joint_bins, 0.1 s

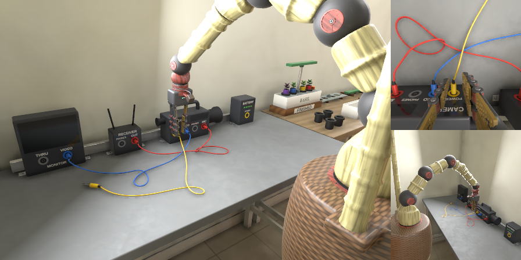R joints -11 39 18 75 -1 44 11, 730 134 85, 6 0 -100, -3 100 -1, 30. Torso joints 286. Base. Camera -187 670 529, 76 -52 -39, -55 -83 2

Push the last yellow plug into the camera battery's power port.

121 124 129 131 128 127 127 59 128 128 128 128
